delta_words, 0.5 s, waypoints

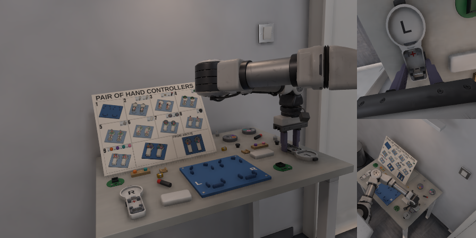R 376 346 843, 0 100 0, -95 0 -31, 39. Base. Camera 361, -2 23 97, 100 9 0

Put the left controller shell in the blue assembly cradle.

R left 10 up 26 near 6 ccw 6 close 11 B500500500
